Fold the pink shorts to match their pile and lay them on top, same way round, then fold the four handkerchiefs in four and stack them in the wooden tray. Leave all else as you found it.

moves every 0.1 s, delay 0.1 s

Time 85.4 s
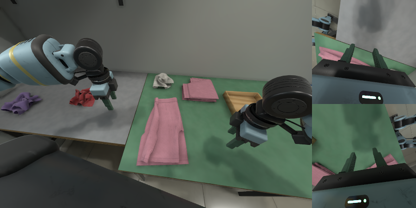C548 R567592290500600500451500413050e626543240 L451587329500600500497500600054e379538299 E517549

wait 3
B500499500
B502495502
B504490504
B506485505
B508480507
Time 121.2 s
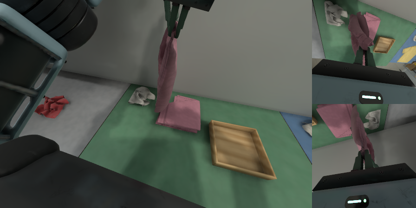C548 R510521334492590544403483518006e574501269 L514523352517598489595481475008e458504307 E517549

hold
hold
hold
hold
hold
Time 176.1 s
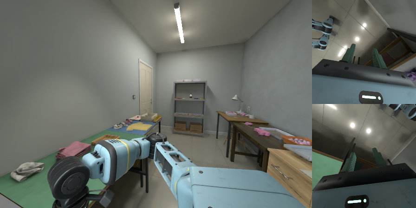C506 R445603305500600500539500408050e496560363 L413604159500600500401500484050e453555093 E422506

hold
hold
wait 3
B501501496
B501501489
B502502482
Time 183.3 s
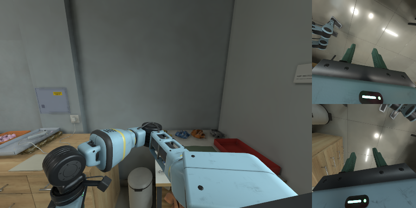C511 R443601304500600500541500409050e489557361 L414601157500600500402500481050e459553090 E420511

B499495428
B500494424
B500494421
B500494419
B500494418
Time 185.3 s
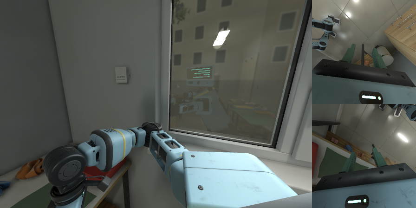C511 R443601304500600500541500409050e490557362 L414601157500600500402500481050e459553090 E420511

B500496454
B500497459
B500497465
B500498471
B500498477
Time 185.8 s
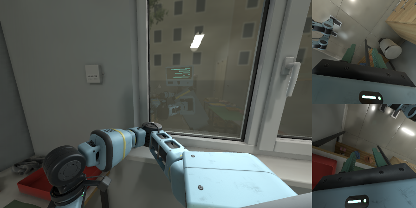C511 R443601304500600500541500409050e491557362 L414601157500600500402500481050e457553091 E420511

B500499484
B500499491
hold
hold
hold
E508503
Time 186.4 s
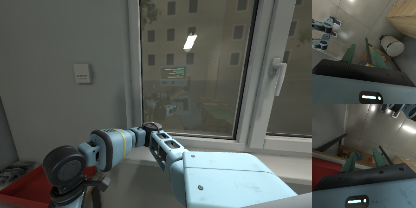C511 R443601304500600500541500409050e493557363 L414601157500600500402500481050e456553092 E420511

E529509
E559519
E592529
E620537
E641543
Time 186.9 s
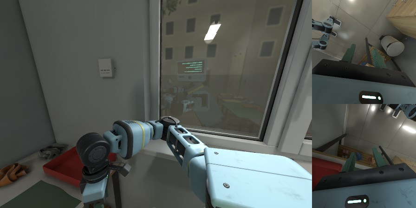C515 R460600314500600500521500402050e521556361 L402600176500600500400500502050e430551103 E432515

E651546
E650547
E638543
E616536
E586526
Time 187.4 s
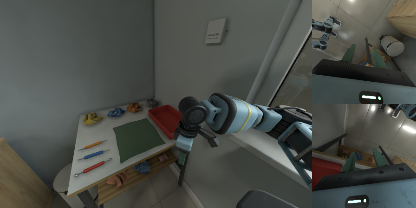C529 R533594317500600500447500415050e609550308 L394594260500600500430500572050e363545188 E477529

E551516
hold
hold
hold
hold
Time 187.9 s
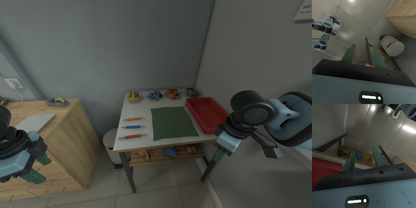C534 R558592303500600500424500435050e628548272 L409592290500600500455500589050e358543231 E494534

hold
hold
R494506501501502501500 L506500503500496500500
R488512502503505501500 L512499507500492500500
R483517502504508501500 L517499510500488500500
R478520503505509502500 L520499512500485500500
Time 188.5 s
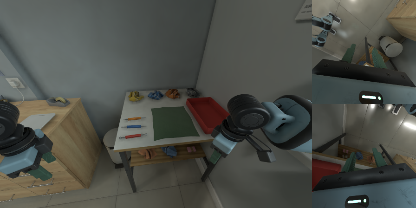C534 R555595304499600503420501440050e627549273 L412592292500600500448500585050e359543235 E494534

R475523504506510503500 L523498513500483500500
R474525504507511503500 L525498514500483500500
R474526504507512503500 L526498514500482500500
R473526504507512503500 L526498514500482500500
R473526504507511503500 L526498515500482500500e517495526
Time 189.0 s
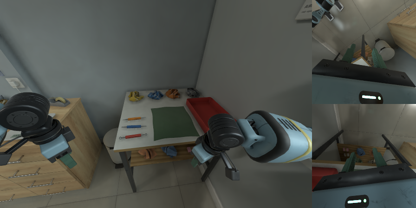C534 R541608306496599515409503458050e620557279 L426591299500600500423500564050e365543249 E494534

R473526504507511503500 L526499515501482499500e516494523
R474526504507511503500e479518512 L526498515501481499500
R474525503506511503500e477518511 L525498514500482500500
R476522504506511503500e477517509 L523497514500483500500
R479521503505509502500 L521500512500485500500
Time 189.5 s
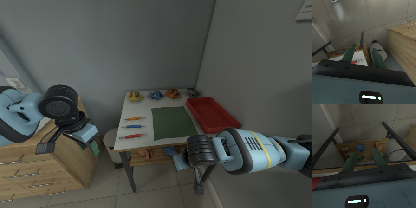C534 R526622308495596527402501478050e608567286 L440590307500600500406500535050e375540262 E494534

R483516503505507501500 L517499509501488500500
R488512502504505501500 L513499506501492500500
R494507501502503501500 L507499504500496499500
R498502500
L500500500500500500500
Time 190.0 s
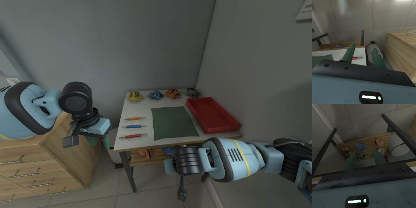C534 R520629309496594534401500489050e599574289 L446589311500600500402500519050e381539269 E494534

hold
hold
hold
R500489500499500500500 L500500503500498500500
R499476500497500500500 L500500505500497500500
R497464501495500500500 L500500508500495500500
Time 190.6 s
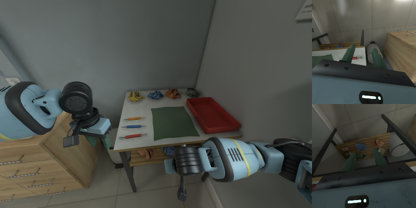C534 R520627309496594533401500489050e599574289 L447589311500600500402500518050e381539269 E494534

R496457501494500499500e494476511 L500501511500494500500
R495457502493500499500e492475511 L500501512500494500500
R495461504493500499500e491478510 L500500511500493500500
R495467506493500499500 L501500512500493500500
R494471509492500499500 L501500512500493500500
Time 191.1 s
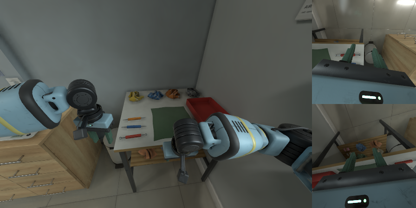C534 R518606310497597523401500488050e596562294 L447590317500600500400500507050e384540271 E494534

R492475518492501499500 L501499512501494500500
R490478528492501499500 L501500511501494500500
R488481537492500499500 L500500512500493500500
R487484542492500499500 L500500511500493500500
R489489536494500499500 L500500509500495500500
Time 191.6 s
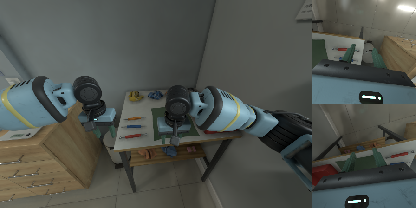C534 R513593321499600507401500489050e587555299 L447589323500600500400500494050e387540274 E494534

R493494526496500499500 L500500506500497500500
R497498514 L501500503
hold
L500500500
R500500500
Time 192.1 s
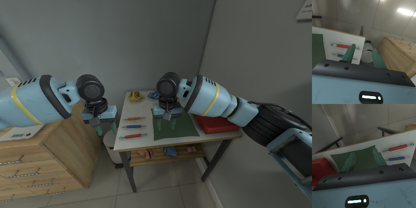C534 R509589333500600500401500488050e578552301 L447589326500600500401500489050e389540275 E494534

hold
B506498500
B516496500
B528493500
B538490501
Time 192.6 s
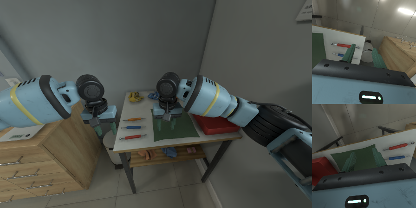C534 R509589333500600501401500489050e578552302 L447589326500600500401500489050e389540276 E494534

B547488501
B554486501
B559485501
B562484502
B563484502
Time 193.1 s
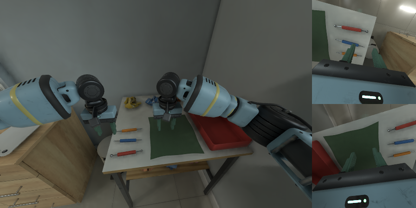C534 R509589333500600501401500489050e578552302 L447589326500600500401500489050e389540275 E494534

B562484502
B558485501
B553486501
B546488501
B537490501
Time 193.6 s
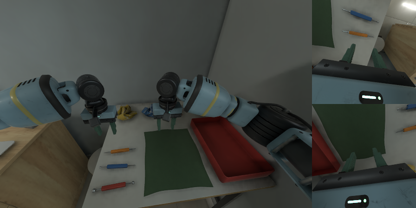C534 R509589333500600500401500489050e578552301 L447589326500600500401500489050e389540274 E494534

B527493501
R500499498500500500500 B516496501
hold
hold
B500500500
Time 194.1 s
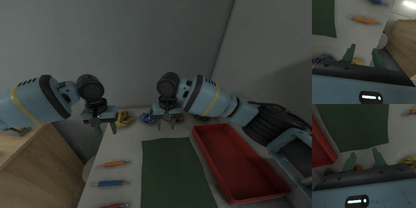C534 R509590333500600500401500489050e578552301 L447589326500600500401500489050e389540274 E494534

B503500500
B505500500
B505500500
B505500500
B506500500
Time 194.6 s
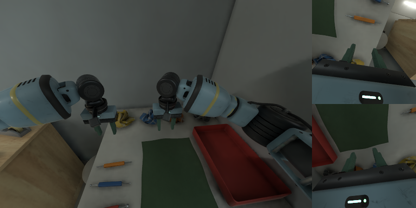C534 R509589333500600500401500489050e578552301 L447589326500600500401500489050e389540274 E494534

B507500500
B508500500
B509500500
B509500500
B509500500
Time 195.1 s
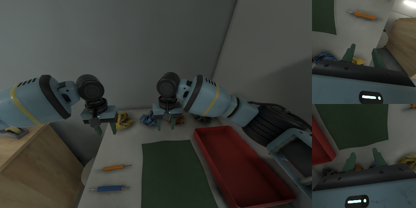C534 R509589333500600500401500489050e578552301 L447589326500600500401500489050e389540275 E494534

B510500500
B510500500
B510500500
B511500500
B511500500
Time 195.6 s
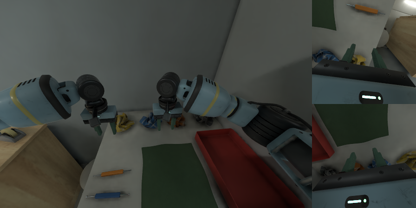C534 R509589333500600500401500489050e578552301 L447589326500600500401500489050e389540275 E494534

B511500500
B511500500
B510500500
B510500500
B510500500
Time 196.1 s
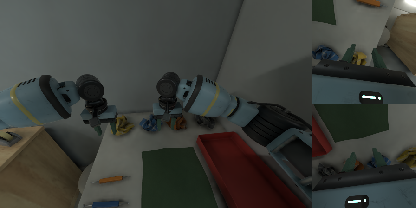C534 R509589333500600500401500489050e578552301 L447589326500600500401500489050e389540275 E494534

B510500500
B509500500
B508500500
B508500500
B507500500
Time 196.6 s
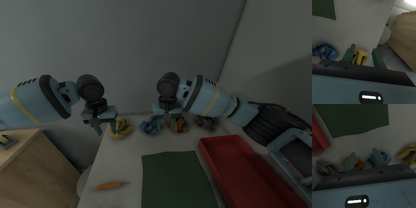C534 R509589333500600500401500489050e578552301 L447589326500600500401500489050e389540275 E494534

B507500500
B506500500
B505500500
B504500500
B503500500
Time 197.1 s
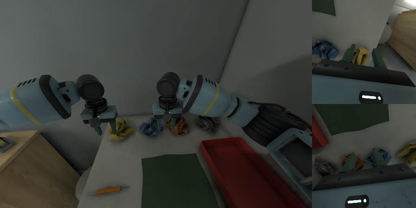C534 R509589333500600500401500489050e578552301 L447589326500600500401500489050e389540275 E494534

hold
B501500500
hold
hold
hold
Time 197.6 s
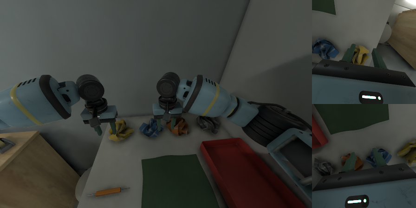C534 R509589333500600500401500489050e578552301 L447589326500600500401500489050e389540275 E494534

hold
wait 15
L499500507501499500500
L497500515502498500496
L496502523504497501500
L496503528505496501500
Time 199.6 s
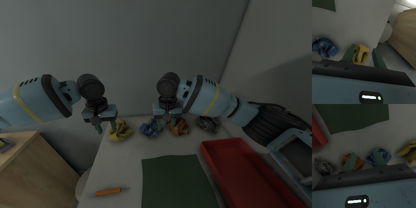C534 R509589333500600500401500489050e578552301 L447589329500600501401500488046e390540275 E494534

L496503527505495501500
L496504524505495501500
L496505521505496501500
L497506517505496501494
L499508513504496501500
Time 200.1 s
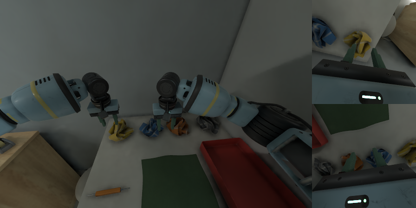C534 R509589333500600500401500489050e578552301 L445591343498599510402500479046e395541279 E494534

L499511509503497501500e503502502
L499517506502499500500e501505501
L499521504e501508501
L500519502
L500514501
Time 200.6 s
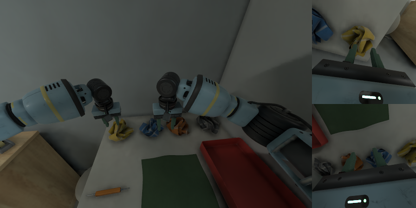C534 R509589333500600500401500489050e578552301 L444599348496599514403500475040e396544280 E494534

L500508500
hold
L500500500
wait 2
L501502502
L501504505
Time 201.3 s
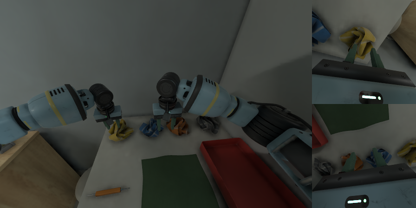C534 R509589333500600500401500489050e578552301 L444603348496599515403500476040e396546280 E494534

L501507507
L502510508
L501511508
L501511507500500500496
L500512505
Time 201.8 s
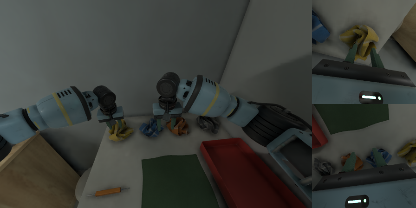C534 R509589333500600500401500489050e578552301 L445607351497599514403500476040e400548281 E494534

L500512503
L500510502
L500507501
hold
L500501500
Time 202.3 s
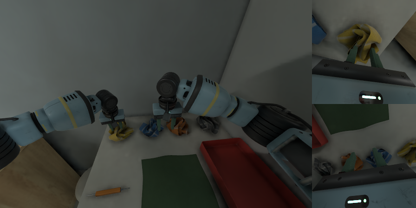C534 R509589333500600500401500489050e578552301 L445612353497599514403500476036e402551282 E494534

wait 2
L500501500
L500503501
L500504501
L500504500
L500503500
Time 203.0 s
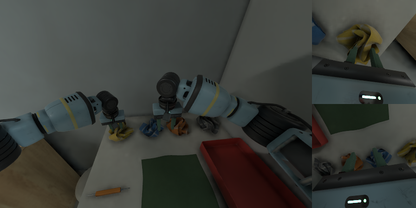C534 R509589333500600500401500489050e578552301 L445614353497599514403500476036e402552282 E494534

L499503501
hold
L500500500
hold
hold
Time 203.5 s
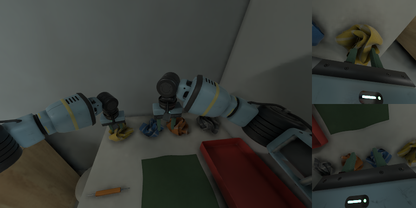C534 R509589333500600500401500489050e578552301 L445615353497599514403500476036e402553282 E494534

L500500500500500500497
L500500500500500500496
L500500500500500500497
hold
L500500500500500500497
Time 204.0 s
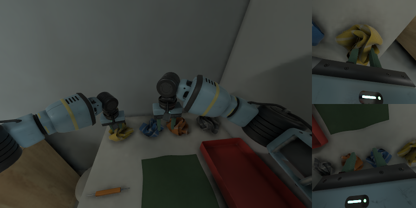C534 R509589333500600500401500489050e578552301 L445615353497599514403500475030e402553282 E494534

hold
L500500500500500500497
hold
L500500500500500500497
hold
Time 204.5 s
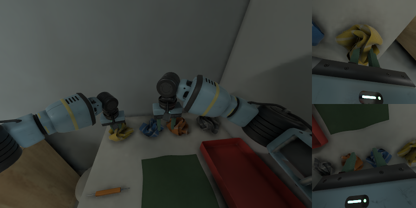C534 R509589333500600500401500489050e578552301 L445615353497599514403500475021e402553282 E494534

L500500500500500500497
hold
L500500500500500500497
hold
L500500500500500500497
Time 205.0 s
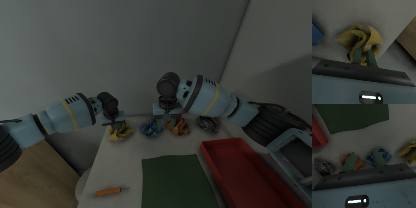C534 R509589333500600500401500489050e578552301 L445615353497599514403500475015e402553282 E494534

hold
L500500500500500500497
hold
L500500500500500500497
hold
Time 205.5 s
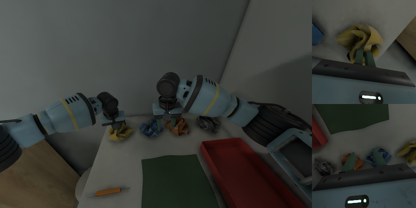C534 R509589333500600500401500489050e578552301 L445615353497599514403500475001e402553282 E494534

hold
hold
L500490500500500500508
L500478500500500500516
L500468499e497481500
L500467497500500500508
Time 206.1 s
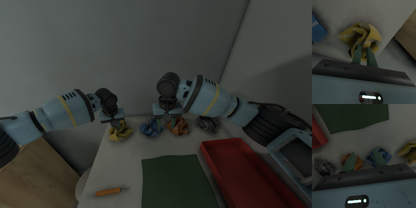C534 R509589333500600500401500489050e578552301 L445609353497599514403500476016e402550282 E494534

L500471495499501500500
L501477492498502500506
L500482485497503500500
L500485478496504499506
L500488470496504499500
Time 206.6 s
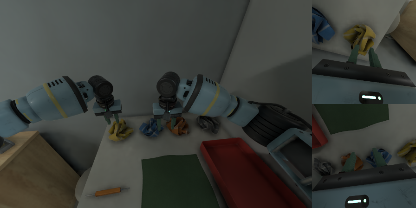C534 R509589333500600500401500489050e578552301 L445595348497599512402500479036e399543281 E494534

L499489463496504499506e479493487
L499491455495504499500e476494484
L499492450495504499500e475496482
L498495449496504499500e477498482
L499496451497503499508e479497482
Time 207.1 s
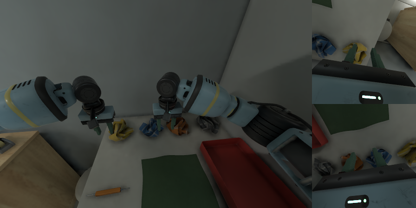C534 R509589333500600500401500489050e578552301 L444590325499600504401500487042e387540273 E494534

L499499458497502500500
L499500467497502500500
L500500482
hold
L500500500
